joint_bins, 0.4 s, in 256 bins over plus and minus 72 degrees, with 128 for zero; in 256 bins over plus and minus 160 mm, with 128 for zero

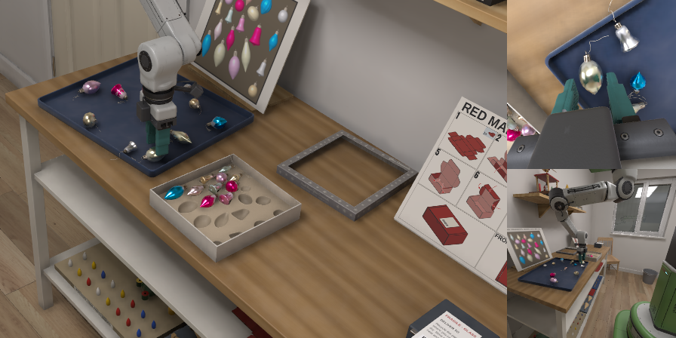R joints -35 81 135 111 -60 -54 101, 609 -71 50, 0 0 -100, 20 98 0, 41. Torso joints 549. Base. Camera -292 -1285 1087, 57 57 -59, 75 -66 9

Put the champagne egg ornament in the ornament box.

129 125 130 124 130 130 129 102 128 128 128 128
